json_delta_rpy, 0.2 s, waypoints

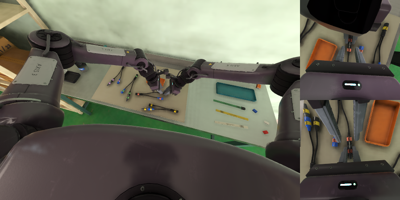R 503 -47 17, -4 45 -89, 100 8 0, 15. L 498 -9 53, 5 -45 -89, -99 -10 0, 32. Base. Camera 119 9 631, 45 7 -89, 15 -99 0

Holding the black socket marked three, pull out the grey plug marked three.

{"right": {"position": {"x": 5.8, "y": 0.5, "z": 0.1}, "rotation": {"roll": 0.0, "pitch": -0.1, "yaw": 0.0}, "grip": 0.00}, "left": {"position": {"x": 7.5, "y": -1.4, "z": -4.9}, "rotation": {"roll": 0.0, "pitch": 0.0, "yaw": -0.9}}, "base": {"forward": 0.0, "left": 0.1, "turn_left": 0.0}}
